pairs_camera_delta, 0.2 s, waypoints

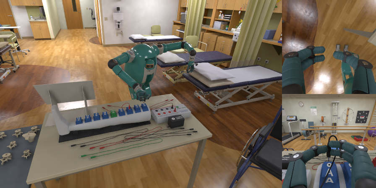R 33 43 1322, 31 46 -83, -95 9 -31, 2, tips 0 -11 129, 12 8 130, -12 9 130. L 572 -253 1935, -2 87 49, -74 32 -59, 18, tips 0 18 129, 12 -17 131, -12 -17 131. Base. Camera 912, 2 -87 -49

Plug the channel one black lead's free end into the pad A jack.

R: position x=-1 y=+10 z=+3 rotation rx=+0.1 ry=+0.1 rz=+0.0 grip=-2 thumb thumb_x=+0 thumb_y=+16 thumb_z=-12 index index_x=+0 index_y=-14 index_z=-9 middle middle_x=+0 middle_y=-14 middle_z=-8 | L: position x=+0 y=+0 z=+0 grip=+1 thumb thumb_x=+0 thumb_y=+0 thumb_z=+0 index index_x=+0 index_y=+0 index_z=+0 middle middle_x=+0 middle_y=+0 middle_z=+0 | base forward=+0 left=+0 turn_left=+0.0
